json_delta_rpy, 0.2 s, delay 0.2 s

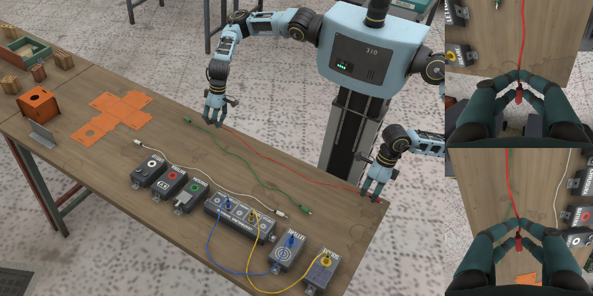R 407 -392 126, 19 3 -98, 98 1 19, 0, tips 19 -8 131, 19 6 132, -19 11 130, -19 -13 130. L 403 218 126, 24 -3 -97, -97 -1 -24, 0, tips 19 6 131, 19 -5 132, -19 -11 131, -19 13 130. Base. Camera 1349 308 1194, -57 -40 -72, -57 82 0

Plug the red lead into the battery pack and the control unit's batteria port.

{"right": {"position": {"x": 10.0, "y": 0.5, "z": 7.3}, "rotation": {"roll": -0.3, "pitch": -1.2, "yaw": -0.1}}, "left": {"position": {"x": 10.6, "y": -0.6, "z": 7.3}, "rotation": {"roll": 0.0, "pitch": -0.7, "yaw": 0.0}}}
